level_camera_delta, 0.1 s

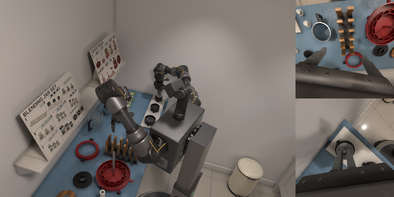R 245 1266 1783, 14 98 11, 63 0 -78, 13. L -76 1093 1129, 0 100 0, -56 0 -83, 110. Base. Camera 1364, 6 60 80, 99 -10 0

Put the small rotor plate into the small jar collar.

R500504501500500500487 B500500500
